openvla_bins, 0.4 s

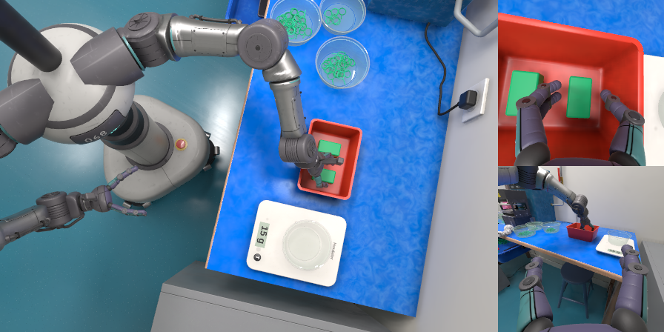R -237 53 898, 97 -21 11, 23 94 -25, 83, tips 0 -50 96, 8 49 97, -8 49 97. L 188 18 1016, 51 32 80, -21 95 -24, 44, tips 0 28 96, 8 -27 97, -8 -27 97. Camera 1056, 1 -14 -99

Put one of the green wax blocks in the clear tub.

128 128 128 128 128 128 255 128 128 128 128 128 128 128 128 128 128 129 135 128 128 128 134 128 128 128 128 128 128 128 128 128
